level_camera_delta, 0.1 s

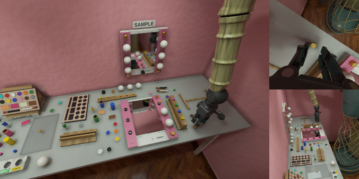R 382 663 383, 0 100 -1, -89 0 -45, 38. Camera 1541, 0 72 70, 100 0 0

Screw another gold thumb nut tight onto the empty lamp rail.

R501512500500500500500
